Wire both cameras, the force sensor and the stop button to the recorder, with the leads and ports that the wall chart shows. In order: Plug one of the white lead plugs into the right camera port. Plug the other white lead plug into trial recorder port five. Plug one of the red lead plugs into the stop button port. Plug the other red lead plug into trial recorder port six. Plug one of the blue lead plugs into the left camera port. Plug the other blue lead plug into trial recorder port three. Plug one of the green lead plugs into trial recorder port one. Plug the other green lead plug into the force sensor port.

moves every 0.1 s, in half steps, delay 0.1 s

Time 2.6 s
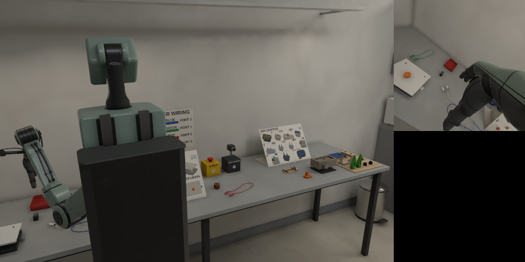C516 R315637543500600500459500591115t519487648i527625649m505626650r484626645e377647488

hold
Rm500498500
Ri497500500m500477498r500488501
Ri495500500m501448482r500451492
Ri493500499m502436455r502430465
Rm502455450r503442438
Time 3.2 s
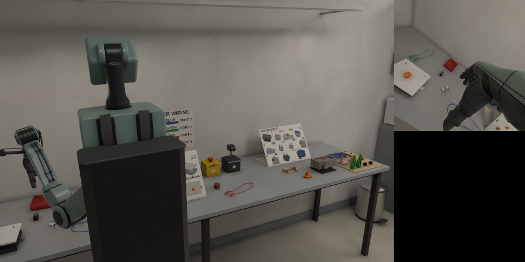C516 R315637543500600500459500591105t519487648i524625649m505597646r484606646e377647488

Rm502481466r503474446
Rm501496487
Rm500499493r500500492
Ri500501500m500500494
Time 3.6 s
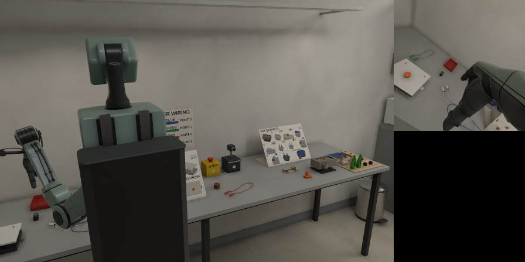C516 R315637543500600500459500591080t520487647i520621650m508553596r486548582e377647488

R501506504500502500500t500503501i500497500
R500516513500504500500t500507501i500493500
R502532527498508501500t500510501i500491500
R502550540498514504500t500511500i500491500
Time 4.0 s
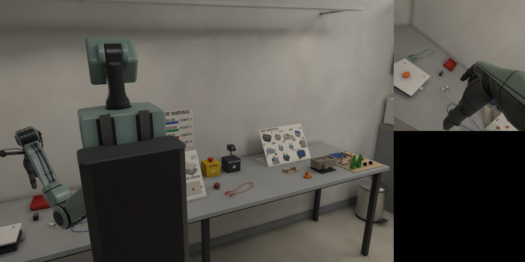C516 R315638544500600500460500592075t520490648i520617650m508553590r486548580e377647488

R503568553498518504500t500510500i500490500
R503578563500520506500t500510500i500495500
R506584566500522506500t500505500i500495500
R506586566501522507500t500504500i500497500
